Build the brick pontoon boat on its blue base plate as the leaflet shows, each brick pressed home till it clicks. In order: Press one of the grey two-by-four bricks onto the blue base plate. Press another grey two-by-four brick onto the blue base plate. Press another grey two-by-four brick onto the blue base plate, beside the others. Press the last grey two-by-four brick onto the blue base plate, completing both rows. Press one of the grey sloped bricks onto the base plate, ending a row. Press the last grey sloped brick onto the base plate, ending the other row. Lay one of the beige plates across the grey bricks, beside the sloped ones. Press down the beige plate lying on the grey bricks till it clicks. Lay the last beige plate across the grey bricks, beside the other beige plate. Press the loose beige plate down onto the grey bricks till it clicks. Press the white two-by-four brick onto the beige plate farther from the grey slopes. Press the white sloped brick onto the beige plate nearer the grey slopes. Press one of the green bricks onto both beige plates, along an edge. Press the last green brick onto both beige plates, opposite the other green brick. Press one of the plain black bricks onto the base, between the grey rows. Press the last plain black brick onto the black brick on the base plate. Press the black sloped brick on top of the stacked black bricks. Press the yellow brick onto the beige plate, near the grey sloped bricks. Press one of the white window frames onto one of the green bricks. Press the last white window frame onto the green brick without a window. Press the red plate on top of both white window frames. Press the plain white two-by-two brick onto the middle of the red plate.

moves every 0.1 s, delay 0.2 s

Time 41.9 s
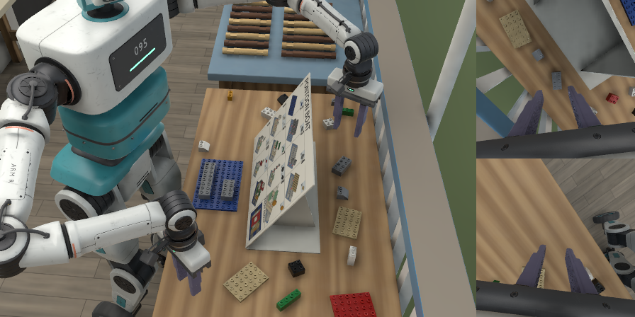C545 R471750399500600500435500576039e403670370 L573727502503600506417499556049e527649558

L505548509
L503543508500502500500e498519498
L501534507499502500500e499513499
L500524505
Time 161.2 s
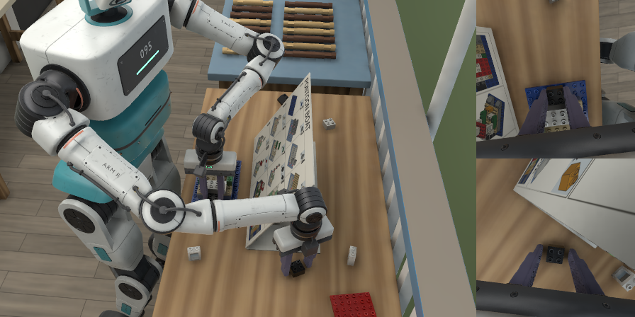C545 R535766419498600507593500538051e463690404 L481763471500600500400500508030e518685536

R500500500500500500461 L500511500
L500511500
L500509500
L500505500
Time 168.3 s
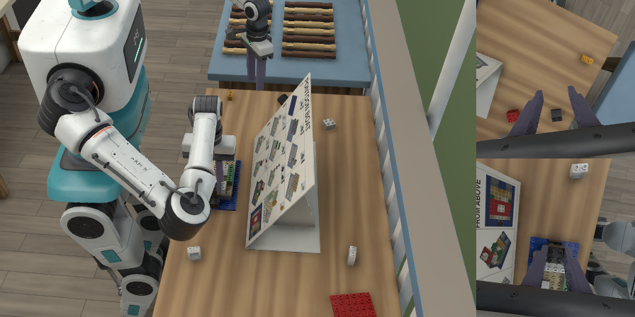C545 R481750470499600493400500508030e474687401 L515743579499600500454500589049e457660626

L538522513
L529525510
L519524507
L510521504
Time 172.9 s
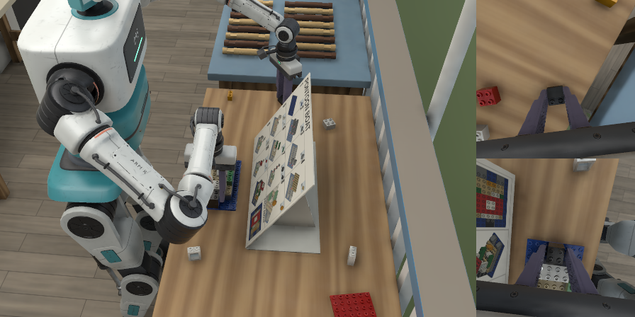C545 R481760471499600493400500509039e472691401 L537766587500600500455500589030e472671613

R499471492501499500505 L492485500500499500500
R494475478501497500500 L477481499500497500500e485486518
R491484464502495500511 L467480492500494500500
R489492455503493500500 L464481479500491500500
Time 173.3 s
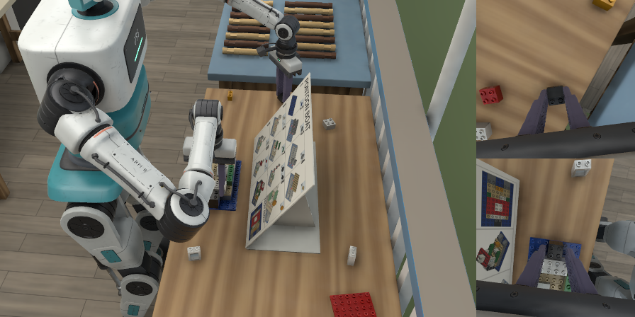C545 R481752469499600494400500508039e473687399 L535762587500600500454500589030e471669615

R488499450503492500500 L466484467500489501500
R487504449503493500500 L470487460499488501500
R488507452502493501500 L473490457499488501500
R490509457501494501500 L475492455500488501500
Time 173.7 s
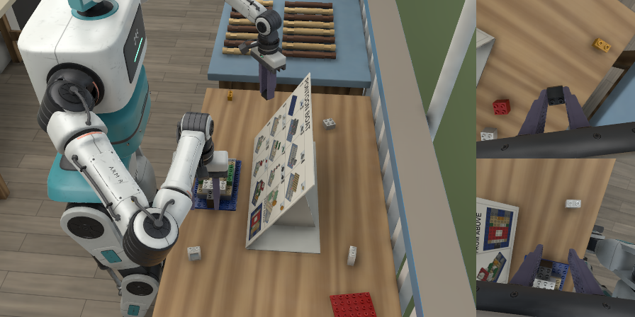C545 R477747451501600498400501498050e458679379 L521754578501600500443500582030e463665622

R492511465500495500500 L477494454500488501500e517502486
R494513475500497500500 L479495453500488501500e520502483
R496511485500498500500 L481496453499489501500e522503479
L482497453499489500500e523507474
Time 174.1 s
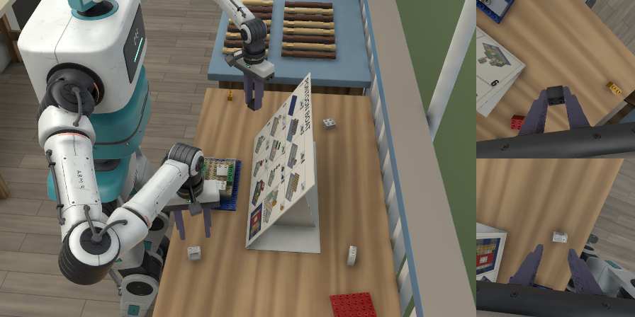C545 R472751432500600501401500489050e437669366 L510750558501600500429500570030e468665619

R500501499499500500500 L482497452500488500500
L483497451500488500500
L483498451499488501500
L484499451499488501500
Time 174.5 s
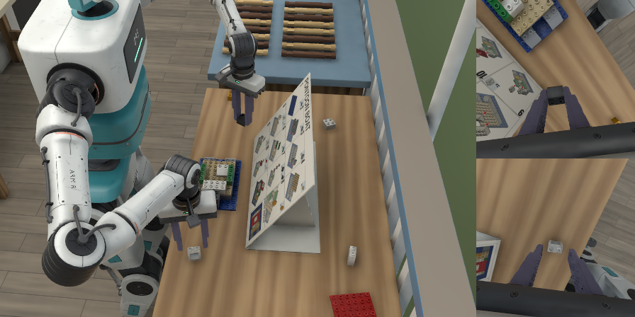C545 R471754428500600500401500487050e434668365 L501749537501600500418500557030e478668607

L485499451499488500500
L485499451500488499500
L485500451500488500500e514508453
L486500451499488500500e511505452
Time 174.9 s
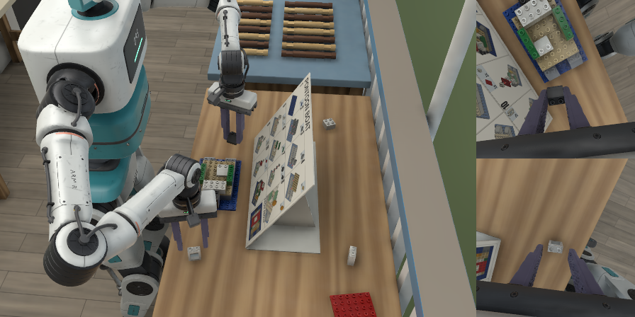C545 R471754428500600500401500487050e434668365 L494748515500600500409500541030e487673590

L487501451499489500500
L487502451499489500500
L487502452499489500500
L488503456499491500500
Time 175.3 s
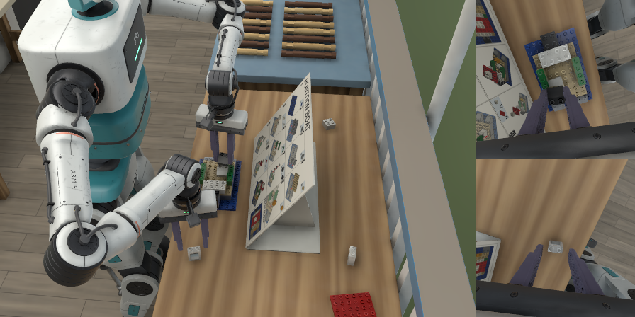C545 R471754428500600500401500487050e434668365 L488748494500600500403500523030e492676568

L490504464499494499500
L493504473499496499500
L495504484
L498502493
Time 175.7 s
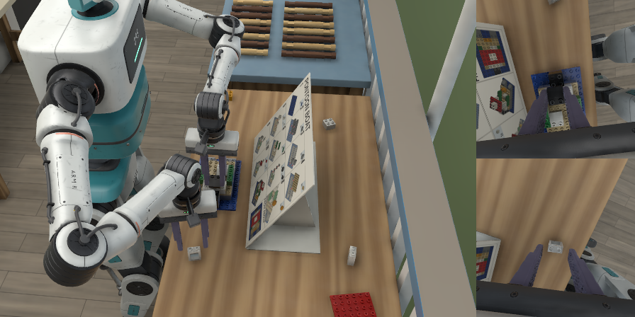C545 R471754428500600500401500487050e434668365 L483749474500600500400500510030e491679549

hold
hold
hold
L500503501
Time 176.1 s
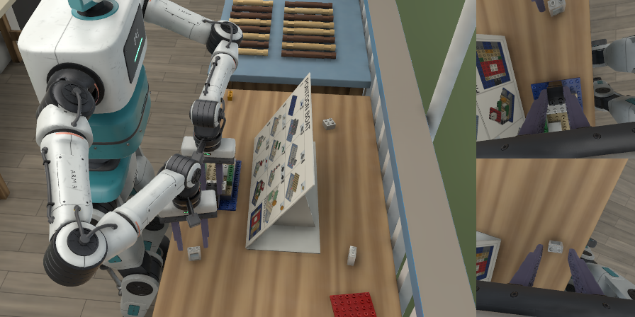C545 R471754428500600500401500487050e434668365 L481750470500600499400500508030e490680545

L500506502501501500500
L500506502
L500505502
L500505502
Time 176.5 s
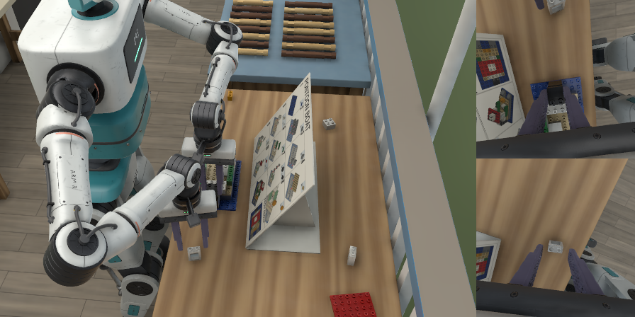C545 R471754428500600500401500487050e434668365 L481752471500600500400500509030e490681545

L500506501
L500509500
L500511500
L500511500
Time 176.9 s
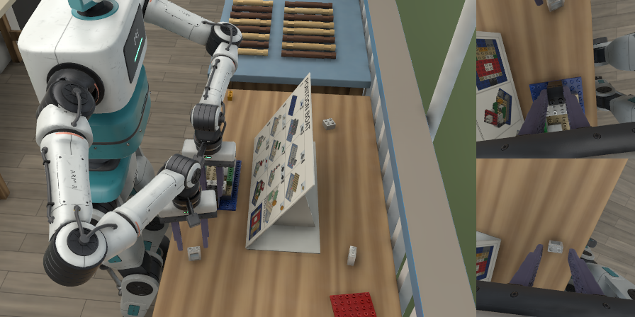C545 R471754428500600500401500487050e434668365 L481754471500600500400500509030e489682546

L500509500
L500505500
L500501500
L500500500
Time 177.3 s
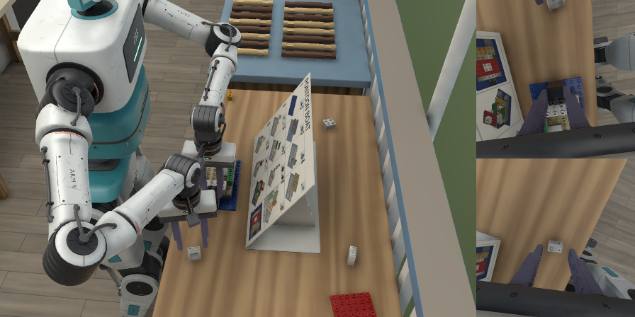C545 R471754428500600500401500487050e434668365 L481755471500600500400500509030e489682545

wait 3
L500500500500500500510
L500500500500500500509
hold
hold
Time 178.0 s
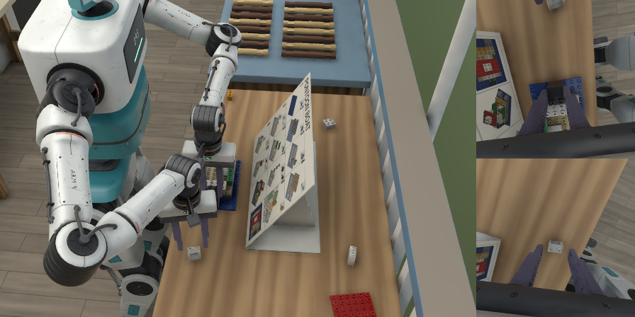C545 R471754428500600500401500487050e434668365 L481755471500600500400500509030e489682545

hold
hold
L500498500
L500489500
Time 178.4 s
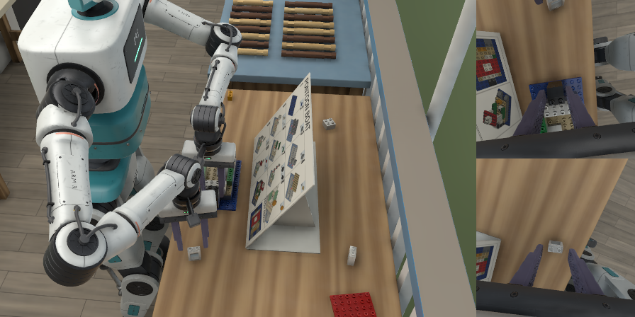C545 R471754428500600500401500487050e434668365 L481755471500600500400500509039e489682545

L500480503
L501481517500503500500
L503487532500507500504
L504493543500513501500e507489543
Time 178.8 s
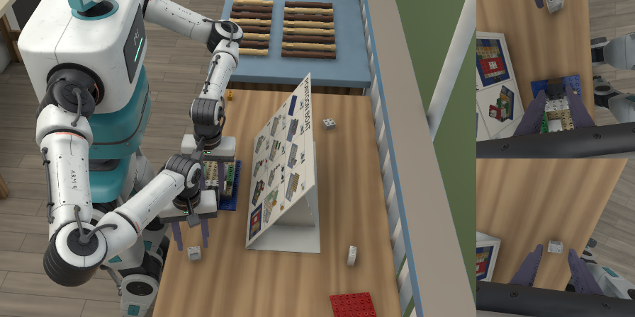C545 R471754428500600500401500487050e434668365 L481749472501600500400501510039e490680546

L504497549500518501507e504489548
L504498550500519500500
L504499551501520500500
L504500551501520501500
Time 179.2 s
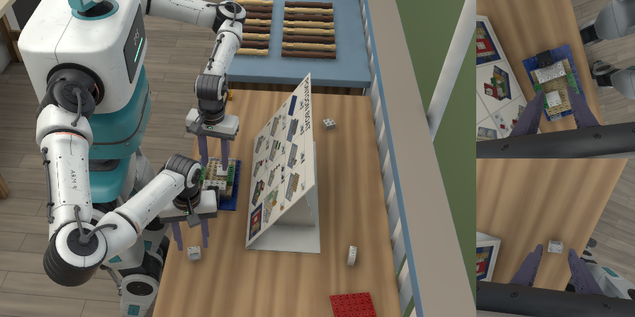C545 R471754428500600500401500487050e434668365 L483746492500600499405501531046e493676564

L504501551501520501504
L504502551501520500500
L504502550501520500500
L504503550501519500500
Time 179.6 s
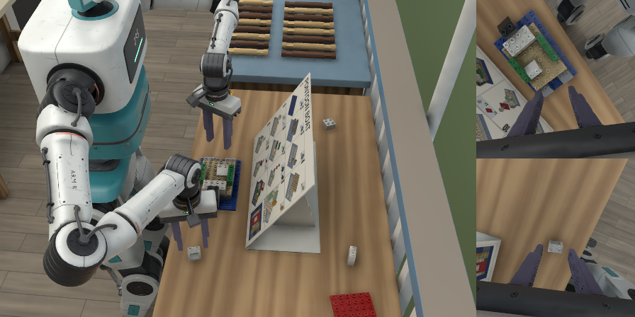C545 R471754428500600500401500487050e434668365 L485746515500600499419501559050e489672587

L504503550500519500500
L504503551501520500500
L505504550501520500500e467485537
L504505550501520500500
